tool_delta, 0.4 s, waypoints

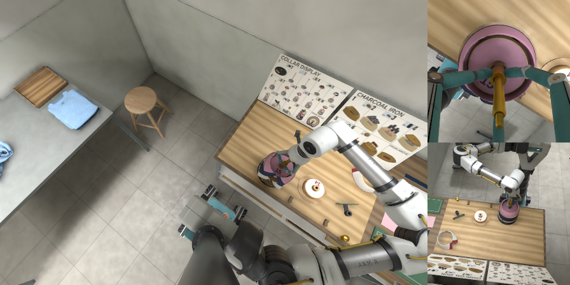R 328 823 213, 1 100 2, 87 0 -49, 17, tips 0 -17 199, 14 7 199, -12 6 199. Base. Camera 1037, 0 93 36, 100 1 0

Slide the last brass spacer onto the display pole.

R500500500500500500511t500492500i507504500m493504500
